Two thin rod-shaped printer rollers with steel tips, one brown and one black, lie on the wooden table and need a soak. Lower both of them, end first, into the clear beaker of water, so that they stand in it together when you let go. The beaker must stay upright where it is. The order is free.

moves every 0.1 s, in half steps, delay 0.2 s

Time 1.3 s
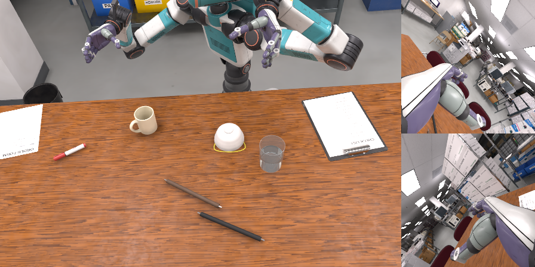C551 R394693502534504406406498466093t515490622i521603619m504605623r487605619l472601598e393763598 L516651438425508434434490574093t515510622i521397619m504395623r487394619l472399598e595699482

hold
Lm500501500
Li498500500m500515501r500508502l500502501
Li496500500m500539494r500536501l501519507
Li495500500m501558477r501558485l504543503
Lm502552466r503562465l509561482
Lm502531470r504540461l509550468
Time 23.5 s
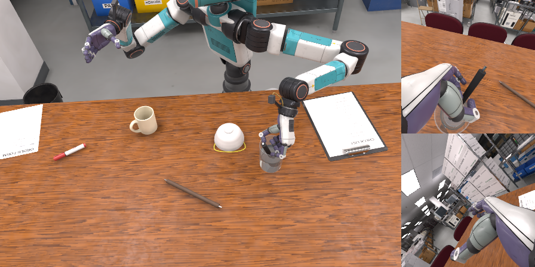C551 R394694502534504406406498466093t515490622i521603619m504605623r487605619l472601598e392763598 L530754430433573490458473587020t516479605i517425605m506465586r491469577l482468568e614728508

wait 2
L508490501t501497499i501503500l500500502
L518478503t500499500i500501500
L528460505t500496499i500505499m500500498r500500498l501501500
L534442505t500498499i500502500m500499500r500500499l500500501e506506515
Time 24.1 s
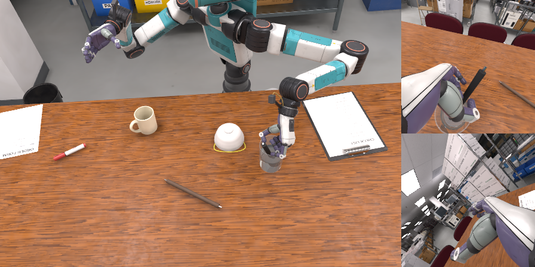C551 R394694502534504406406498466093t515490622i521603619m504605623r487605619l472601598e392763598 L531753430433573490458473587018t517478605i517426605m506464586r491469578l482468570e615728510

Re500500498 L530420505497506491500e497500493
L516404501497514483500t501495499i501505499m500501498r500501497l501500499e487486466
L478404496496520477500t500501500i500501500m500500501r500501500l500500501e473470431
L445416491494522473500t500497500i500504499m500501500r500500499l501500499e455464403
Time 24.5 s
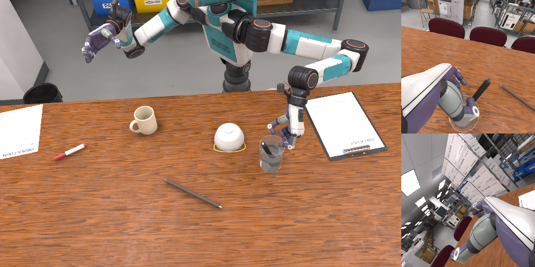C551 R394693502534504406406498466093t515490622i521603619m504605623r487605619l472601598e393763598 L537741431434575491459475588015t517476604i517428605m506464586r491469578l482468570e615728511

L419442487492522472500t500502501i499499501m500499502r500500501l500499502e436464392
L403466484492524472500
L399486486492524472500i500498501
L401498486492522472500t500501500i500499500
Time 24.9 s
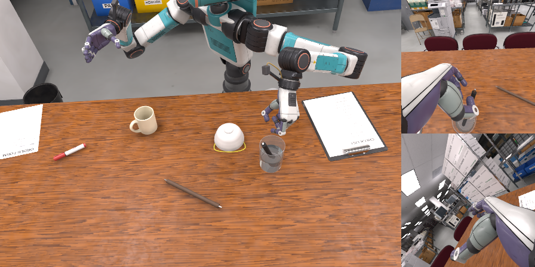C551 R394694502534504406406498466093t515490622i521603619m504605623r487605619l472601598e392763598 L525723429451587497472487595012t517474604i517431605m506464586r491469578l482468570e602720486

L405510487492522472500
L409518487492524472500
L413524490492524472500
L414528492492522472500
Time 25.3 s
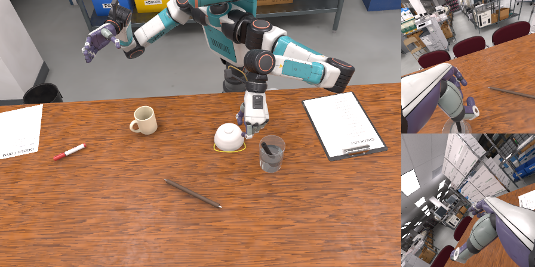C551 R394694502534504406406498466093t515490622i521603619m504605623r487605619l472601598e392763598 L503724425471596500487496599014t517475604i517429605m506463587r491469578l481468571e583716469

R500498500 L414534490492522472500
R498500500 L415540488490524472500e422492467
L418544491490524472500e424498471
L422548493492524472500e425506476
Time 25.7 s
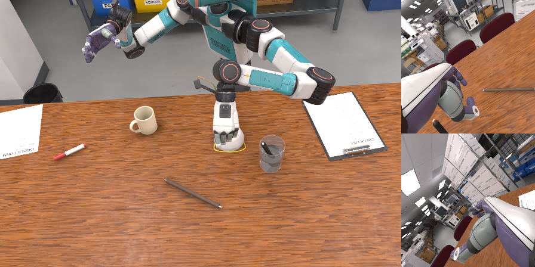C551 R394694502534504406406498466093t515490622i521603619m504605623r487605619l472601598e392763598 L488730423490599498503502600014t517476604i517429605m506463587r491469578l481468571e569715461

L425556490492524472500e422508481
L428558492492522474500e427508486
L434568495492522474500
L435580491492524472500
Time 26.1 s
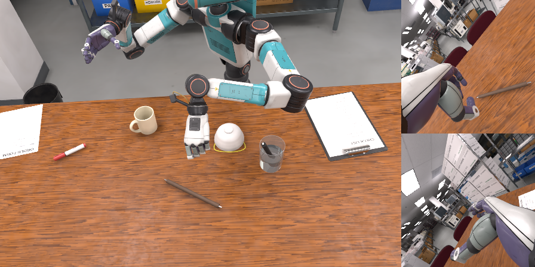C551 R394694502534504406406498466093t515490622i521603619m504605623r487605619l472601598e393763598 L470741420511599493522505597014t517476604i517429605m506463587r491469578l481468571e551716455

L442586493492524472500
L450588496492522474500
L462586498493518479500e457524501
R498500500 L478576498495514483500
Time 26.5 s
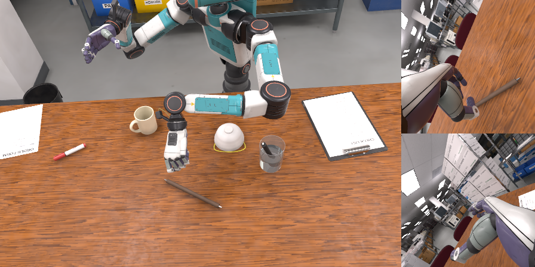C551 R394694502534504406406498466093t515490622i521603619m504605623r487605619l472601598e392763598 L457758419530594484540503592014t517476604i517429605m506463587r491469578l481468571e535720454

L490552500496510489500
L496534501499508496500
L500516500
L502504500500500500500
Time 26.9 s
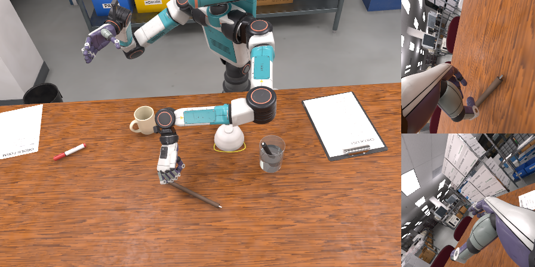C551 R394694502534504406406498466093t515490622i521603619m504605623r487605619l472601598e392763598 L451774418541588476551500586014t517476604i517429605m506463587r491469578l481468571e527725454

hold
hold
L504504499
L507510497
